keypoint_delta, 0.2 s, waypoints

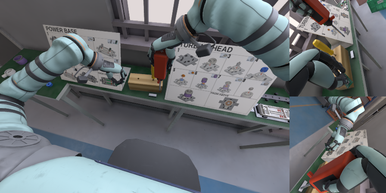R 42 271 279, -2 100 1, -95 -2 30, 36, tips 15 9 105, 16 57 106, 4 57 106. L -129 380 293, 0 100 0, -96 0 -29, 8, tips 13 -28 104, 20 -48 105, 5 -50 105. Base. Head 14 52. Camera 1323, -3 87 49, 100 4 0

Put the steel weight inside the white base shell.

R531490520485500504511500496t500526496i501478491m500488495 L501499500508501502492501497t500494499i499504499m501503499 B500501500
